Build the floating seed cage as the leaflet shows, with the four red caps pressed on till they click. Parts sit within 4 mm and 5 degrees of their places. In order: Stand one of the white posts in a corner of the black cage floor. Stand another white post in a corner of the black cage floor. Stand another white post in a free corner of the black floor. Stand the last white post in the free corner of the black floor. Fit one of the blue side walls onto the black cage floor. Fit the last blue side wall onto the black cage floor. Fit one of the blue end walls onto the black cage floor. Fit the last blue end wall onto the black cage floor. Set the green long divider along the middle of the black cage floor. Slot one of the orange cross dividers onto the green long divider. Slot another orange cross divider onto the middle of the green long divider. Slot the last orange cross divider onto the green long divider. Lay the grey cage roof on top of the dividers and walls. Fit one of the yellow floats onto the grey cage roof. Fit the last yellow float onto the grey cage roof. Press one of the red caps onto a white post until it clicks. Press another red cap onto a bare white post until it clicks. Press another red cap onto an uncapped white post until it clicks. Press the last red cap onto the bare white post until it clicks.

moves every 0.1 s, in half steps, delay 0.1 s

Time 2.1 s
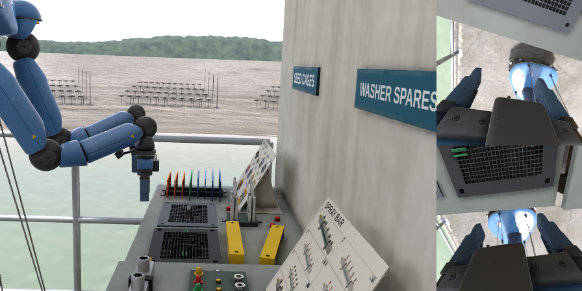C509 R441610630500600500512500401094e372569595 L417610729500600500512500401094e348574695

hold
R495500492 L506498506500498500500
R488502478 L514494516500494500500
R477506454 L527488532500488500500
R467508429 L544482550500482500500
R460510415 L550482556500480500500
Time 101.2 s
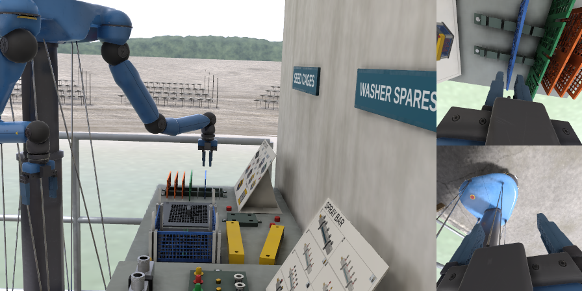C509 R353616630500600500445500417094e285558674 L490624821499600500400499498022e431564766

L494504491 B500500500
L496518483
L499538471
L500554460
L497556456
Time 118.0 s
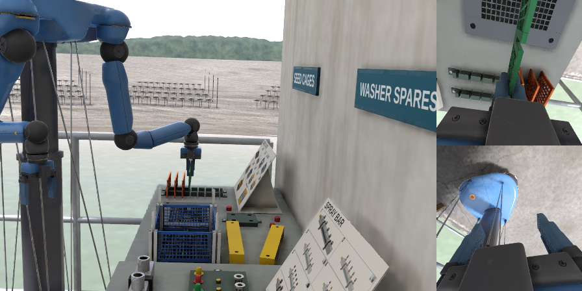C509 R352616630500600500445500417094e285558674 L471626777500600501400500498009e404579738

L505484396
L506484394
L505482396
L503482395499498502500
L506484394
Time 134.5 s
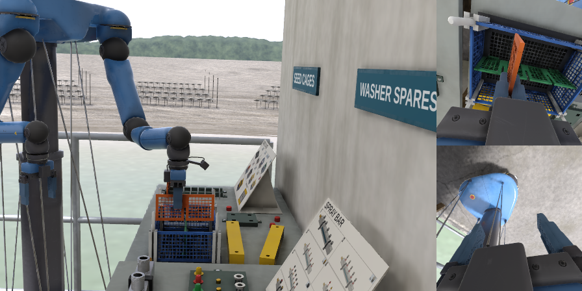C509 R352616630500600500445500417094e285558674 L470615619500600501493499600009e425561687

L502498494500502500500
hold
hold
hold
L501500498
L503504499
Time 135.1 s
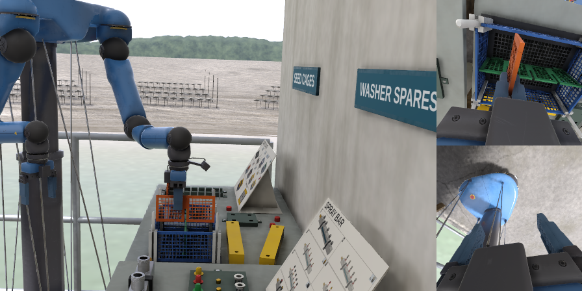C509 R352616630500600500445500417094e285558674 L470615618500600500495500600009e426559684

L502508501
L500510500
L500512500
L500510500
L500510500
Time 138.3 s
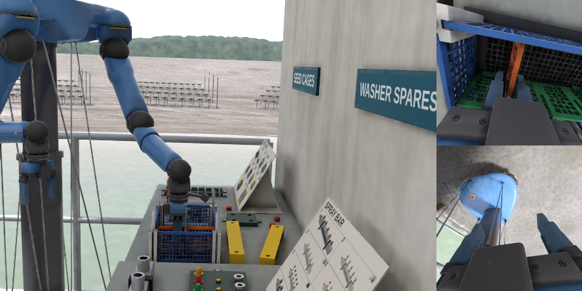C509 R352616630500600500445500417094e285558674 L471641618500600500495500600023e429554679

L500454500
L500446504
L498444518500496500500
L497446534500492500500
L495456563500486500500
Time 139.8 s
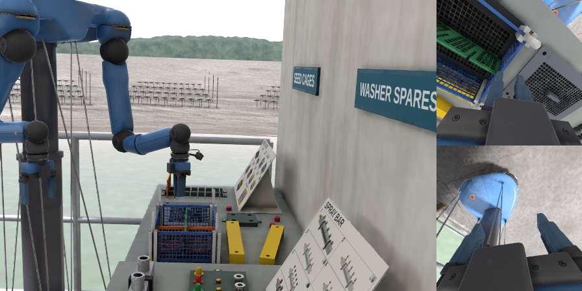C509 R352616630500600500445500417094e285558674 L467620676500600500453500588023e406578722

L490502608503478499500
L491504606501478498500
L491504606500476500500
L493502607502476501500
L493502607503476499500
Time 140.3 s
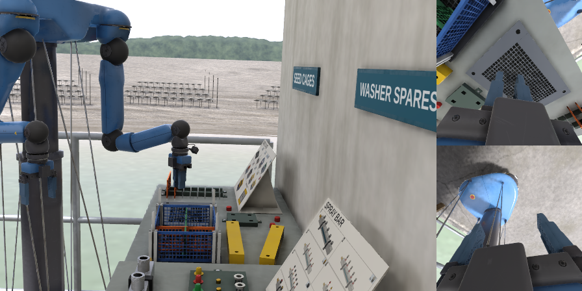C509 R352616630500600500445500417094e285558674 L464620705500600499434501575023e392579732

L492504609503476499500
L490504608502476501500
L490504608500476500500
L490506608501478498500
L490506608503478499500
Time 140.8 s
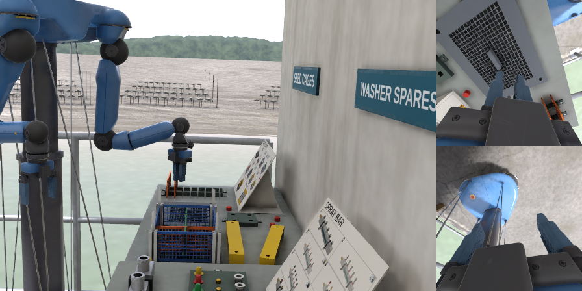C509 R352616630500600500445500417094e285558674 L462621735500600499419501559023e384579731

L490504608502478501500
L490504608502478501500
L488506608503476499500
L488506608503476499500
L489506610502476501500
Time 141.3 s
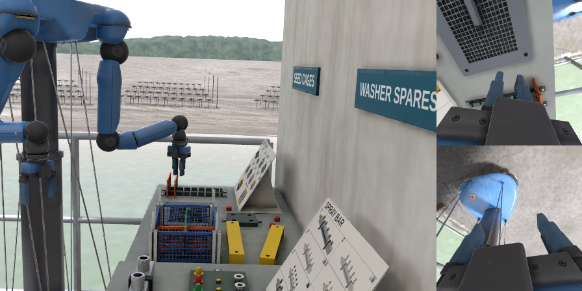C509 R352616630500600500445500417094e285558674 L459622764501600499408501539023e388579729

L489504610502476501500
L488504608502478501500
L489504610502478501500
L488504611503476499500
L487504610503476499500
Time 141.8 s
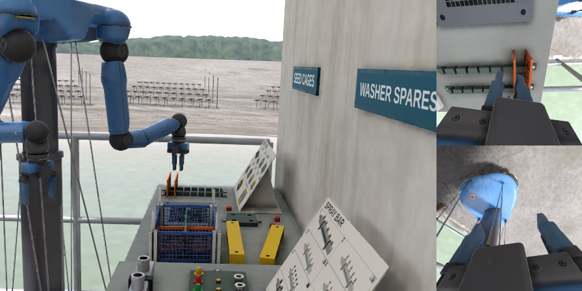C509 R352616630500600500445500417094e285558674 L456623794500600499402500518023e399579737

L489504607500478500500
L490502593500480500500
L492502576502484501500
L495502549502490501500
L498500525502494501500
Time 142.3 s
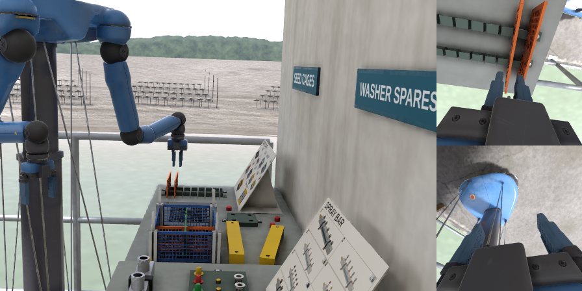C509 R352616630500600500445500417094e285558674 L453624818500600499400500500023e408576752

L499498509
hold
L500500500
hold
hold
hold
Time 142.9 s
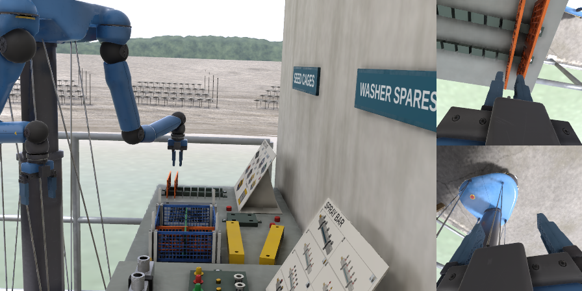C509 R352616630500600500445500417094e285558674 L453624820500600500400500498023e409575754

L500508493
L500522481
L502540468
L501552458
L500558455
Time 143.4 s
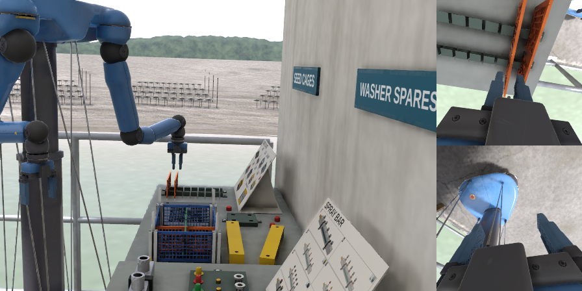C509 R352616630500600500445500417094e285558674 L453629817500600500400500498023e407576751

L500556455
L501550461
L502540468
L501526479
L500514488
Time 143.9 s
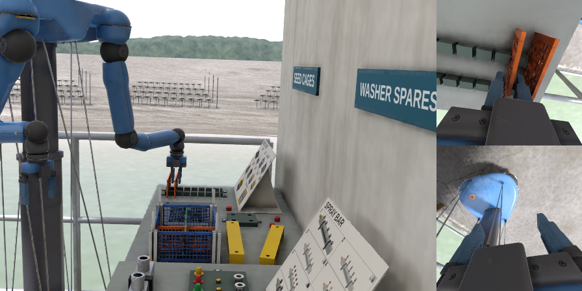C509 R352616630500600500445500417094e285558674 L453644805500600500400500498023e403578743

hold
hold
L499500502501500498478
hold
hold
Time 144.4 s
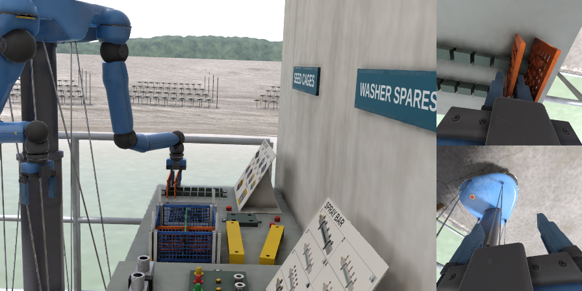C509 R352616630500600500445500417094e285558674 L453646804500600500400500498023e402578742

hold
hold
hold
hold
hold
L500496500
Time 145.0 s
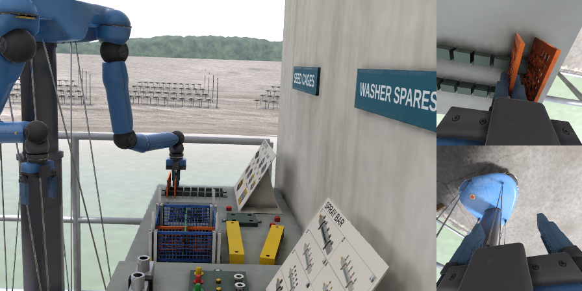C509 R352616630500600500445500417094e285558674 L453646804500600501400500498009e402578742

L500486500
L501472498
L501450498
L500436500
L498444499
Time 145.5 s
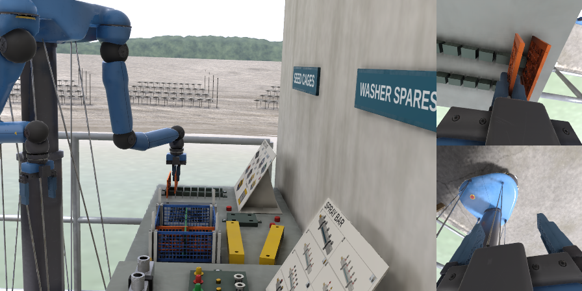C509 R352616630500600500445500417094e285558674 L453637804501600501400501498009e402578742

L498464499
L500484500
hold
hold
hold
L502498485500496500500
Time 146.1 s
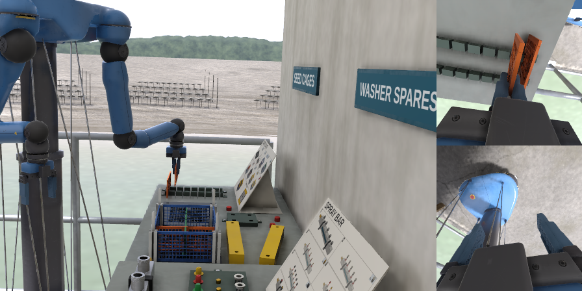C509 R352616630500600500445500417094e285558674 L453631804500600500400500498009e402578742

L505496465500492500500
L509492437500488500500
L513490413500484500500
L516486401498480499500
L517484399498480499500
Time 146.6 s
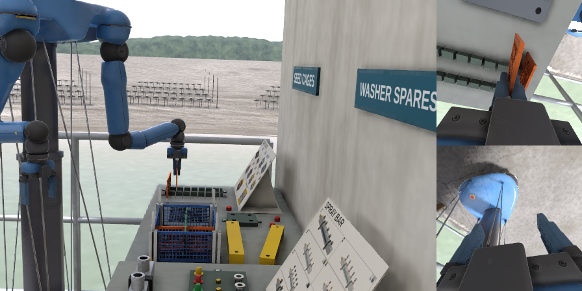C509 R352616630500600500445500417094e285558674 L455629791500600501401500489009e397579735

L518482398497480501500
L520480399497478501500
L520480399498478499500
L520478399498480499500
L518478398498480499500
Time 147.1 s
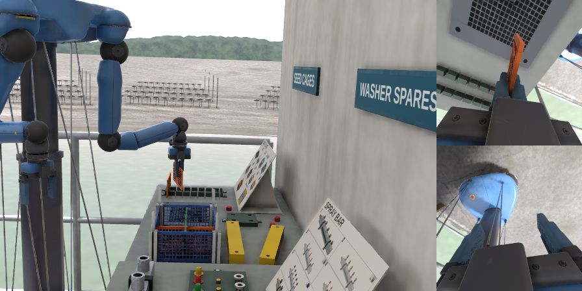C509 R352616630500600500445500417094e285558674 L460624763500600501405501469009e388579729

L518478398499478502500
L515480398499478502500
L514482397498478499500
L512486396498476499500
L512486396497476501500
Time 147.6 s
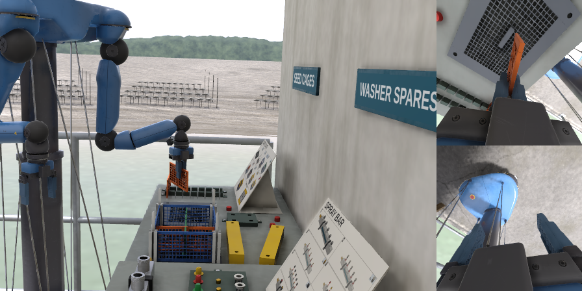C509 R352616630500600500445500417094e285558674 L464619734500600501413501451009e386579731

L514490397497474501500
L517492395498472499500
L522492395498472499500
L526492396497470501500
L531492399499468502500
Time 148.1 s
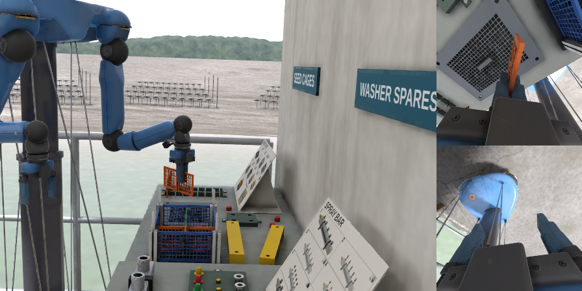C509 R352616630500600500445500417094e285558674 L467616706501600501428501430009e395579731

L537492401500468500500
L542490401498468499500
L544490402497466501500
L544490402497466501500
L541490403498466499500
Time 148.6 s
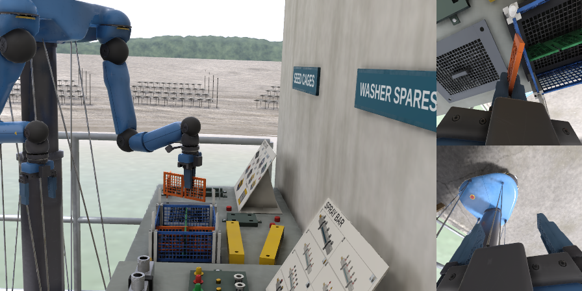C509 R352616630500600500445500417094e285558674 L477614678500600501453500412009e412577720

L535492404500466500500
L526496403500464500500
L511504400498464499500
L498508404498466499500
L491508418498470499500
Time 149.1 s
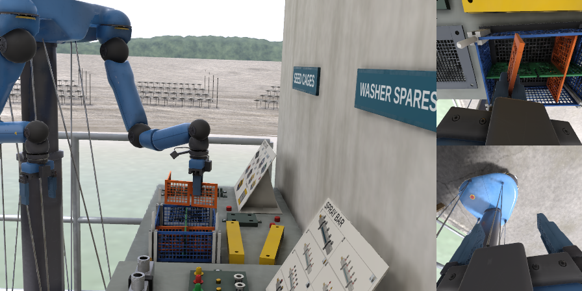C509 R352616630500600500445500417094e285558674 L485613651500600501485501401009e426569703

L489506436498476499500
L493506460498484499500
L497502479500492500500
hold
hold
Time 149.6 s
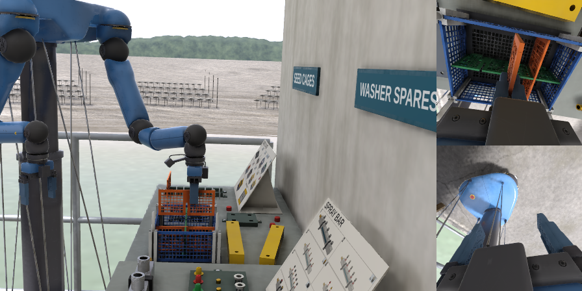C509 R352616630500600500445500417094e285558674 L482615636500600500505500400009e428564694

L499500502
hold
L498500499
L498504499
L500508500
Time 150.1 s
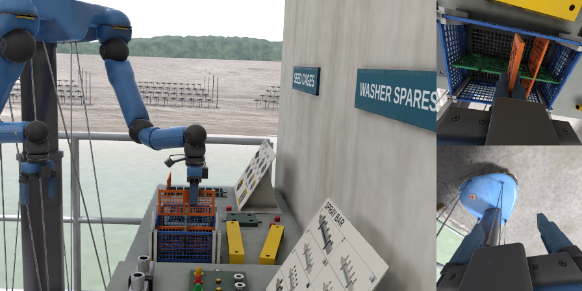C509 R352616630500600500445500417094e285558674 L482615635500600500505500400009e428564694

L499510502
L499510502
L498510499
L498510499
L500510500
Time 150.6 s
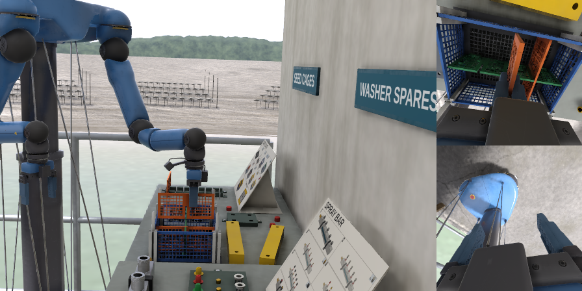C509 R352616630500600500445500417094e285558674 L482618635500600500505500400009e428564694

L500510500
L500508500
hold
hold
L500500500
L500514500
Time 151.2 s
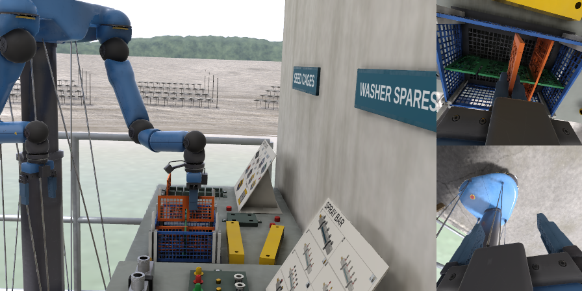C509 R352616630500600500445500417094e285558674 L482621635500600500505500400009e428564694

L500532500
L500552500
L500568500
L500570500
L500562500
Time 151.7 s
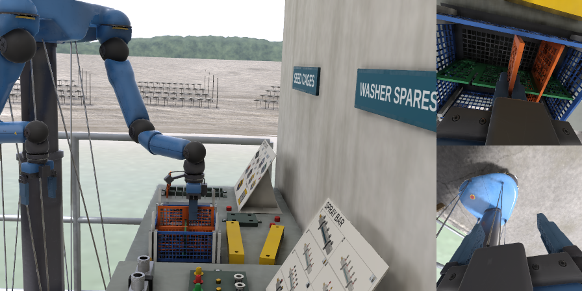C509 R352616630500600500445500417094e285558674 L482632635500600501505501400009e429563694

L499540502
L500520500
hold
hold
L499500502
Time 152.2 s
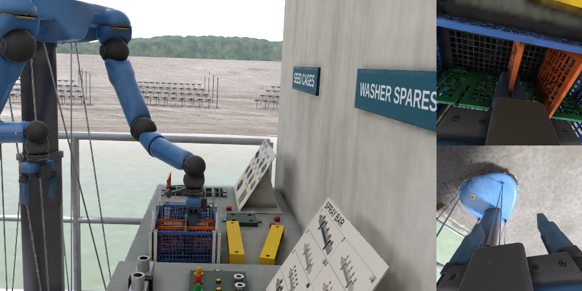C509 R352616630500600500445500417094e285558674 L482642635500600500505500400009e430562692

hold
L500500500501500498514
hold
hold
hold
hold
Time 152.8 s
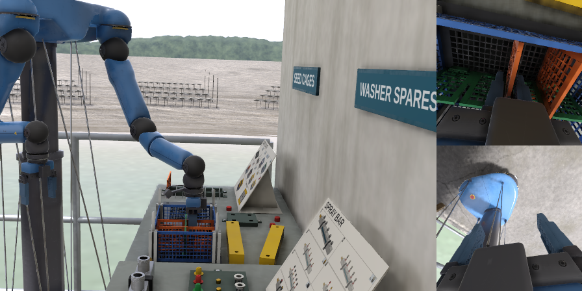C509 R352616630500600500445500417094e285558674 L482642635500600501505501400023e430562692

hold
L500484500
L500466500
L500454500
L500448504
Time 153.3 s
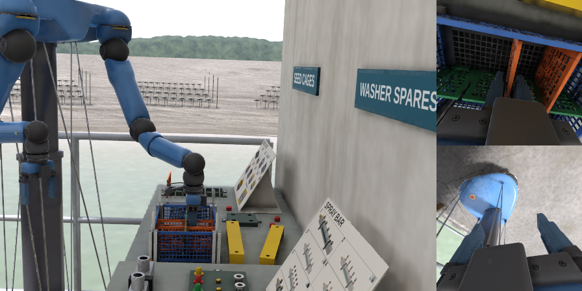C509 R352616630500600500445500417094e285558674 L482638635501600501505501400023e429563693

L496444517500496500500
L493446536499490502500
L487456565499484502500
L484468592500478500500
L481478604500474500500
